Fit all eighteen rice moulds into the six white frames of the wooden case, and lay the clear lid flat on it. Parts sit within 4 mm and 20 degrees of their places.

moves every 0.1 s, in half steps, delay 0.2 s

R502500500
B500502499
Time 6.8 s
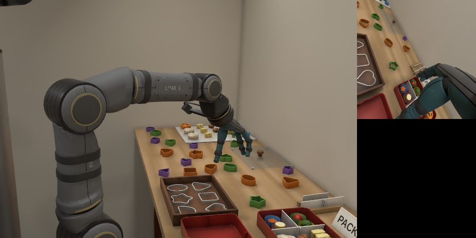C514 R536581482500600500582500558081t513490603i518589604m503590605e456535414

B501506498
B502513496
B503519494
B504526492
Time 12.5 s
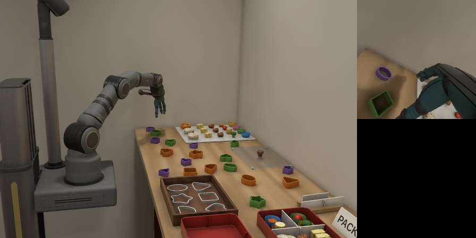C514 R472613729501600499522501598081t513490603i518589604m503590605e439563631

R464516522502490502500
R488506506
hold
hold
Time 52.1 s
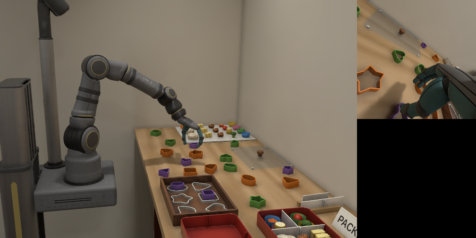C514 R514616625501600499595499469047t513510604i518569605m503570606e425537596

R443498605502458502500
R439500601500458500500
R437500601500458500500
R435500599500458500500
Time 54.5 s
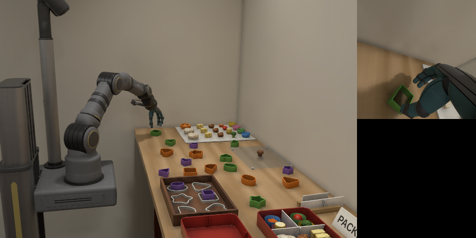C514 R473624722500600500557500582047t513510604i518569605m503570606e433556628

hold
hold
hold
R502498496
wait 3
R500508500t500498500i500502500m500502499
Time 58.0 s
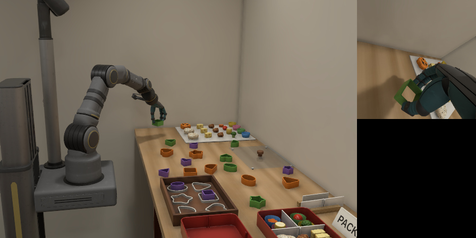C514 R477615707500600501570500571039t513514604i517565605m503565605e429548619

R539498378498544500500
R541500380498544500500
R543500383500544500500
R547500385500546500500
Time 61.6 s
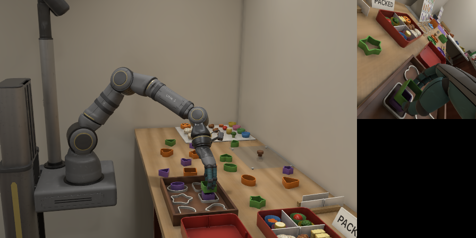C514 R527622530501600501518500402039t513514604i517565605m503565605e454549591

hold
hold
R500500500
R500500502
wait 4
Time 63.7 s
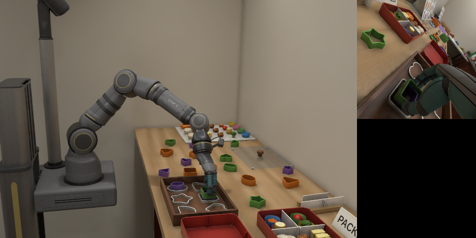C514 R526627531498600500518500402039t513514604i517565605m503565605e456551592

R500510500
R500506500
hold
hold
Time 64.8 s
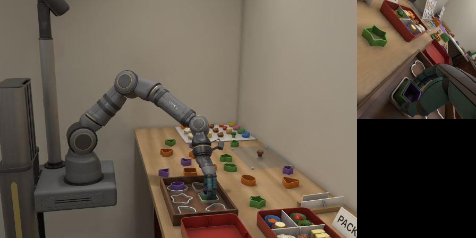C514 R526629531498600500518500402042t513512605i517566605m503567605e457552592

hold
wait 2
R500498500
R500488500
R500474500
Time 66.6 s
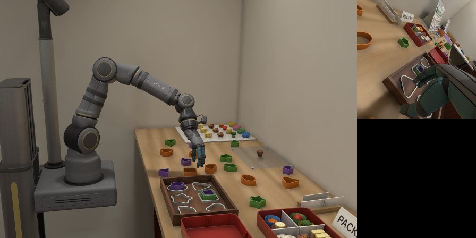C514 R518616569500600500533500406048t512509605i517569605m503569605e435540598

R475500614500486500500
R475500614502486500500
R475506614502486500500
R475512610502488500500
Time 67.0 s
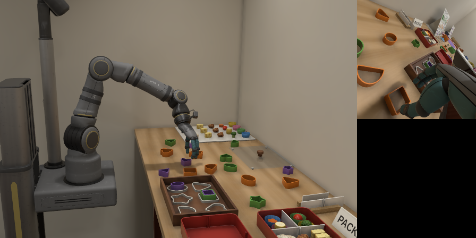C514 R514616590500600499541499409048t512509605i517569605m503569605e430539599

R479522594502490500500
R483532572500492500500
R491534542
R496528520
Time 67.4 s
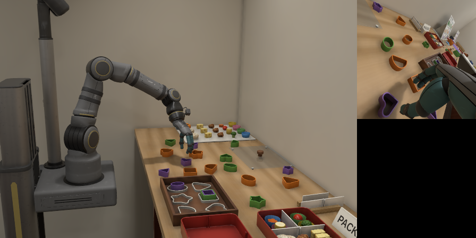C514 R509619610500600500548500412048t512509605i517569605m503569605e428540603

R500516504
hold
hold
hold
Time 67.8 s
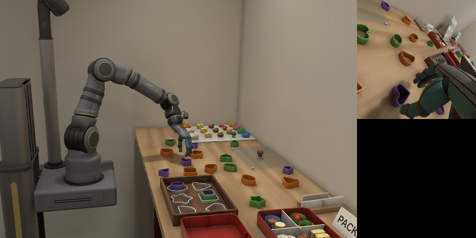C514 R508624614500600499549499413048t512509605i517569605m503569605e429541607

R500510498
R500520498
R500532498
R502534498502500500500
R502530498
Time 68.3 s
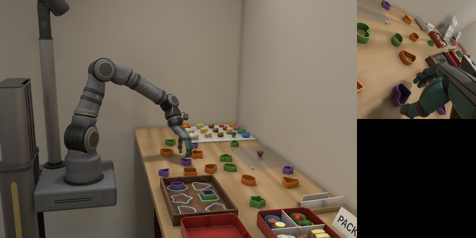C514 R508626614500600500549500413048t512509605i517569605m503569605e430542609

R500524498
R500514498
hold
hold
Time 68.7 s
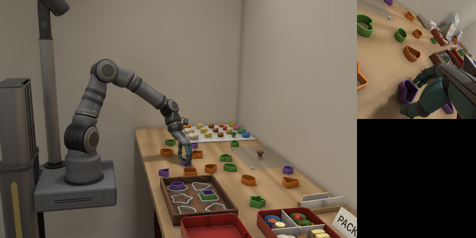C514 R508631614500600500549500413048t512509605i517569605m503569605e431543610

hold
Rt500506500i500495500m500495500
hold
Ri500495500m500495500
Rt500504500i500495500m500495500
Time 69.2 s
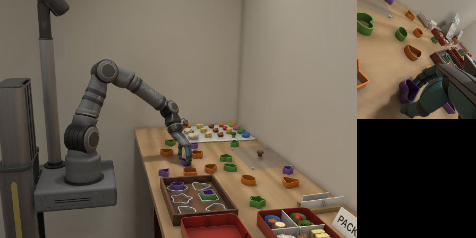C514 R508632614500600500549500413043t512511605i517567605m503567605e431543611

Rt500504500i500495500m500495500
Rt500499500i500499500m500497500
Rt500504499i500498499m500499499
Rt501507499i500497499
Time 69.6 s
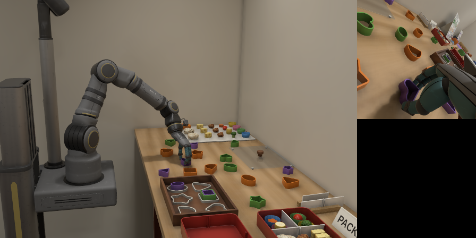C514 R508632614500600500549500413036t513514605i517562606m503562606e431543611

R500492498
R500482498t500507499i500496500m500498500
R502462498
R502440496
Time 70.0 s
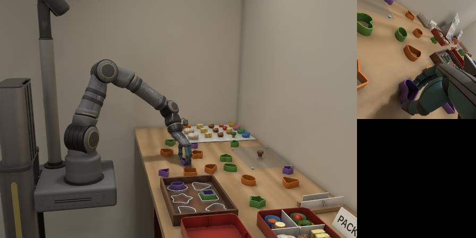C514 R508631614500600500549500413035t513515604i517562605m503563605e431543610

R504422482500506500500m500497499
R511412456500514500500
R517422426500522500500
R523444400500530502500
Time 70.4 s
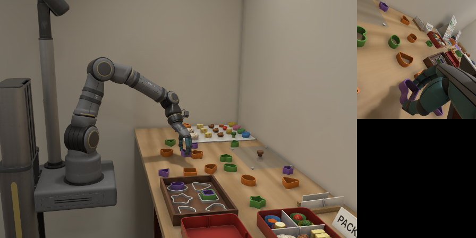C514 R509620612500600501547500412035t512515604i517562606m503563605e429541606

R527470386500534502500
R529488378498538500500
R529498376498538500500
R527500376498538500500
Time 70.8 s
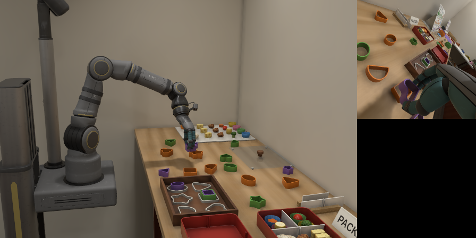C514 R513610594500600501530501405035t512515604i517562606m503562605e429539600

R529500376500536500500
R527500376500536500500
R529500376500538500500
R529500378500538500500
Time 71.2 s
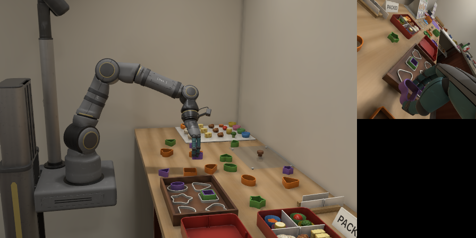C514 R518610571500600501506501400035t512515604i517562606m503562605e437542601

R529500378498538498500
R527500376498536498500
R527500376498536498500
R527500376500536500500
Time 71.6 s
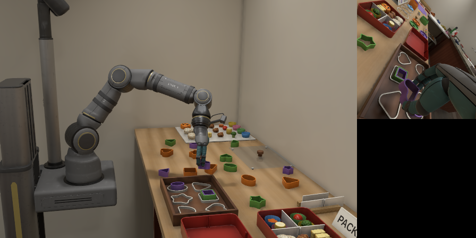C514 R523610545500600500479500402035t512515604i517562606m503562605e453550597

R529506378500536500500
R529516380500536500500
R523532396500532498500
R517548422500524498500
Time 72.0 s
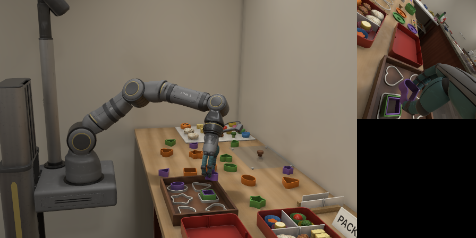C514 R528611526500600500459500409035t512515604i517562606m503562605e464559588

R511550452500514498500
R506542476
R502526490498502500500
hold
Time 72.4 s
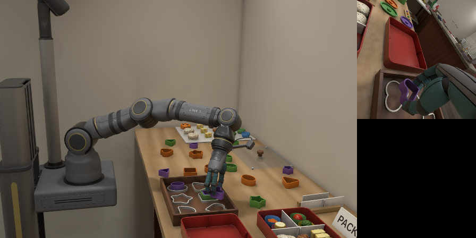C514 R530619512500600501446501416035t512515604i517562606m503562605e473574573

hold
hold
R500510502498500498500
R500520502496500496500
R500528502496500496500
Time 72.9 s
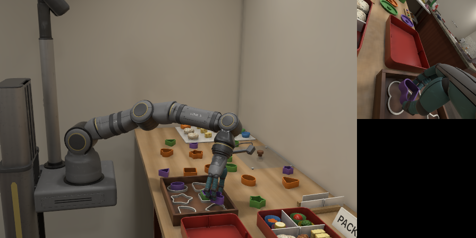C514 R530622511500600500446500416035t512515604i517562606m503562605e473576572

R498530500
R498526500498500498500
R500520500
R500512500
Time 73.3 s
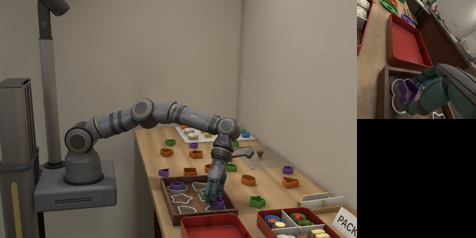C514 R530627512502600498446499416035t512515604i517562606m503562605e473575575

R500508500
R500504500
hold
hold
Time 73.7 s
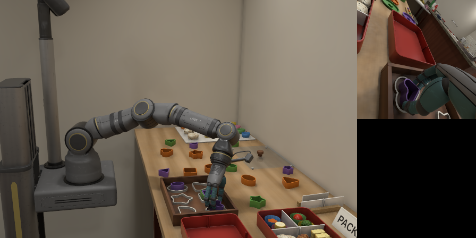C514 R530629512502600497446499416035t512515604i517562606m503562605e474576576

hold
Rt500503500i500498500m500499500
Rt500501500i500499500m500499500
Rt500499500i500501500m500501500
Rt500498500i500502500m500502500
Rt500498500i500503500m500503500
Rt500497500i500503500m500503500
Rt500495500i500507500m500506500
hold
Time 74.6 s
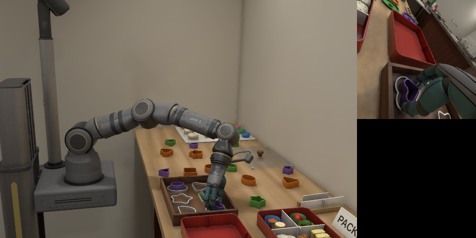C514 R530630512502600497446499416041t512512605i518565606m503566605e474576576

hold
Ri500501500
R500492500
R500482500
R500462504
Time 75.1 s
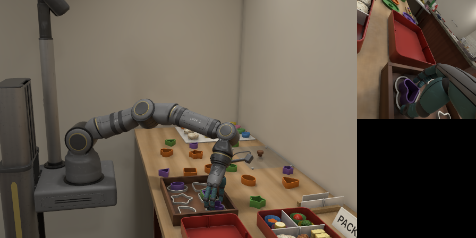C514 R530630512502600497446499416050t512508605i518571606m503570605e474576576

R502442510500498500500
R506428530500490500500
R511428562502480500500
R515444594502472502500
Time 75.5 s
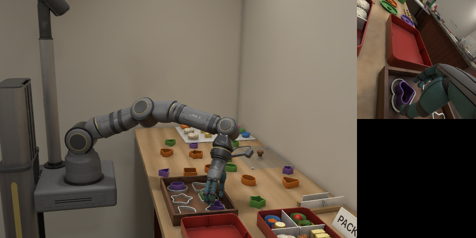C514 R531622513503600497447499415050t512508605i518571606m503570605e472572576

R519466614500468502500
R521486622500464502500
R523496624500464500500
R523498624502464500500
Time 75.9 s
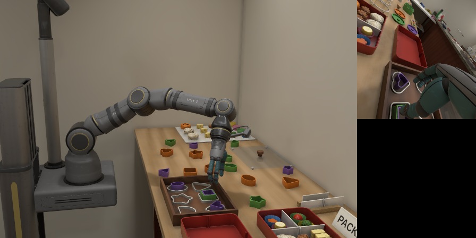C514 R533613527502600498460499408050t512508605i518571606m503570605e469565585

R523500622502464502500
R521500622502464502500
R521500622500462502500
R521500624500462500500
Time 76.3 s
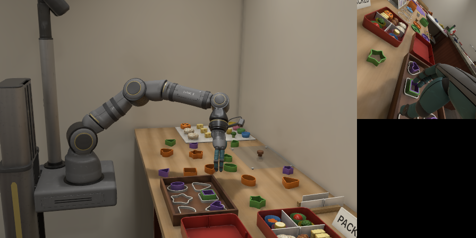C514 R538612550502600499482499402050t512508605i518571606m503570605e463560597

R523500624500464502500
R523500624502464502500
R523500622502464502500
R523498622502462500500
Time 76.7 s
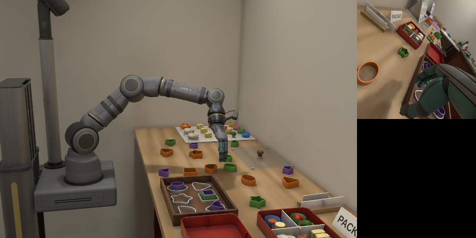C514 R542612573502600499506499400050t512508605i518571606m503570605e459558605

R523498622500464500500
R523500622500464500500
R521502622500464500500
R521508620502462502500
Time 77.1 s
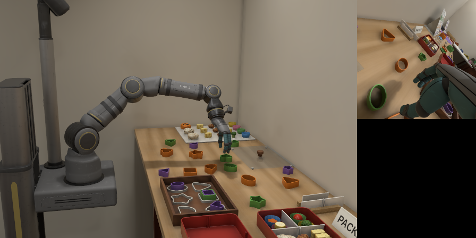C514 R547612599501600500532499405050t512508605i518571606m503570605e458562612

R521516620502464502500
R521532602502468500500
R515546578500476500500
R509550546500486500500
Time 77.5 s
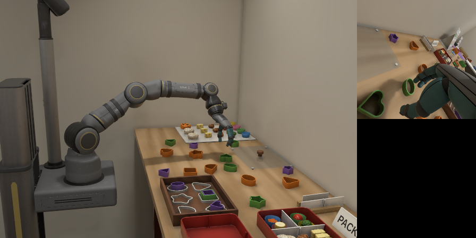C514 R551614622500600500553500415050t512508605i518571606m503570605e461570616

R504542522
R502528506502498500500
hold
hold
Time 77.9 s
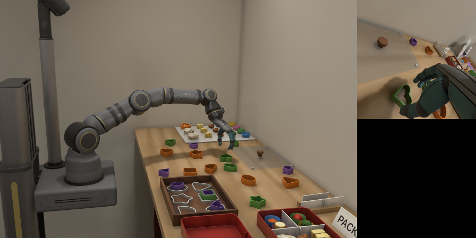C514 R552623630500600500560500420050t512508605i518571606m503570605e462575619

hold
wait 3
R500498496
hold
hold
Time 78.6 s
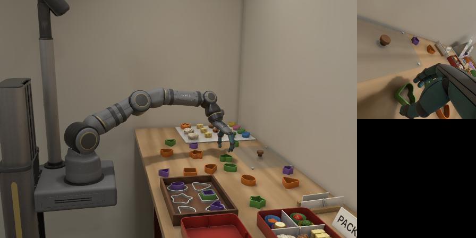C514 R552624630500600500560501420050t512508605i518571606m503570605e462575618

hold
R502500496500496500500
R504500494500492500500
R504500490500484500500
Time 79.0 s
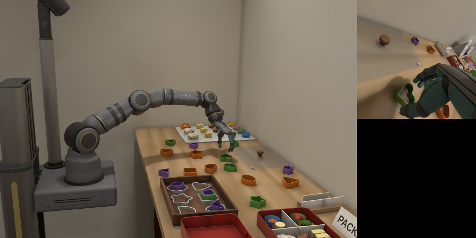C514 R552624630500600500561500420050t512508605i518571606m503570605e462574618

R506498488500478498500
R506498486500476498500
R506498486500476500500
R506498488500482500500
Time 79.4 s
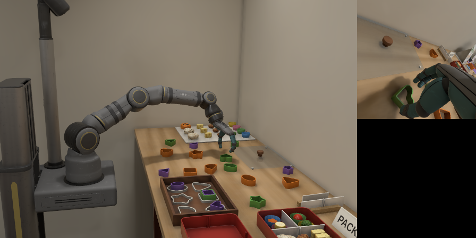C514 R553624628500600500570500429050t512508605i518571606m503570605e460569618

R504498492500486500500
R502500496
hold
hold
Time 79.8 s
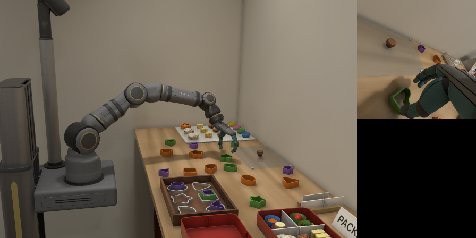C514 R554624627500600500577500436050t512508605i518571606m503570605e458566616

hold
R500508498t500498500i500502500m501503500
R500518498
R500530498m500502500
R500534498
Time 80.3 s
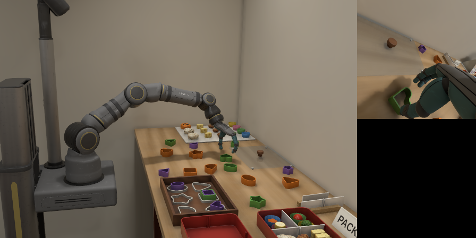C514 R554625627500600500577500436052t512507605i518572606m503572605e458566616

R500532498
R500524498
hold
R500504498
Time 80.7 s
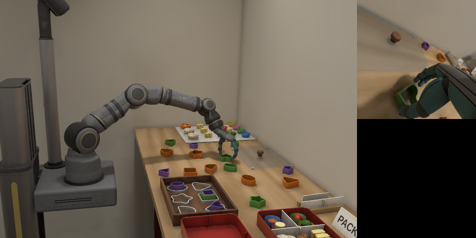C514 R554631627500600500577500436054t512506605i518573606m503573605e459568617

hold
hold
Rt500505500i500497500m500495500
hold
Rm500495500
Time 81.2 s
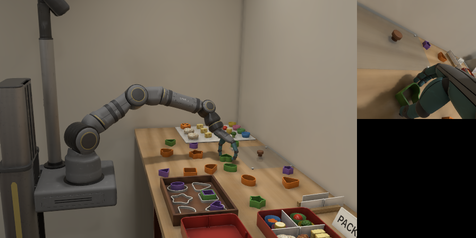C514 R554632627500600500577500436054t512506605i518573606m503573605e459568618

Rt500504500i500497500m500495500
Rt500504500i500496500m500495500
Rt501500500m500498500
Rt500499500i500495500m500500499
Ri500494500
Rt500502500i500499500m500499500
